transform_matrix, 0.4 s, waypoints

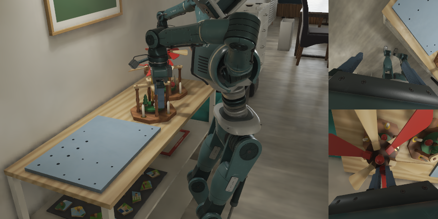R 214 -740 1061, 8 -3 -100, 17 99 -2, 14. L 329 256 1158, 0 0 -100, 0 -100 0, 110. Base. Camera 427 1320 1613, -10 -90 -42, -99 12 -3
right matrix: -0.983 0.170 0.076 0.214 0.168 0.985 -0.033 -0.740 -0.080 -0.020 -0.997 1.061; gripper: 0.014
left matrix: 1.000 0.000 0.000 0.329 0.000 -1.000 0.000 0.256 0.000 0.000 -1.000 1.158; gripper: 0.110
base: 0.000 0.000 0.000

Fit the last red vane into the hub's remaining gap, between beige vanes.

right matrix: -0.982 0.170 0.076 0.214 0.168 0.985 -0.033 -0.740 -0.081 -0.020 -0.997 1.053; gripper: 0.000
